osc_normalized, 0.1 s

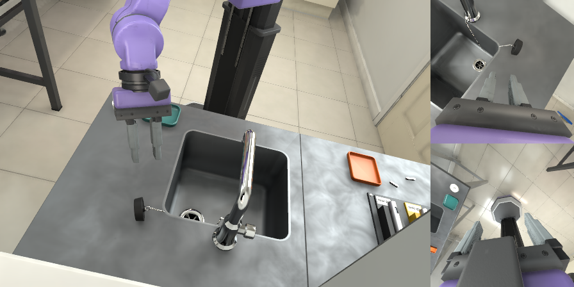R 424 4 1114, 0 0 -100, 0 -100 0, 94. L 545 429 876, 16 49 -86, 95 -31 0, 29. Camera 727 750 1338, -50 -45 -74, -79 58 19

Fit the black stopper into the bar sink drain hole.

[0.000, 0.000, 0.000, 0.000, 0.000, 0.000, -1.00, 0.011, 0.017, 0.013, -0.028, 0.007, 0.063, 0.18]
